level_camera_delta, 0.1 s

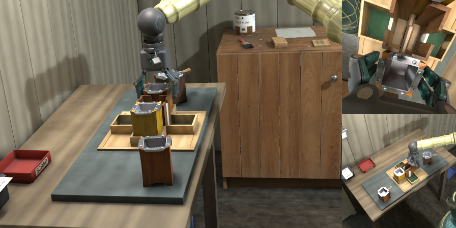R -90 616 1689, 0 100 0, -98 0 18, 98. Camera 727, -3 38 93, 100 8 0

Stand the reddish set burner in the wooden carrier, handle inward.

R500491501500500500500
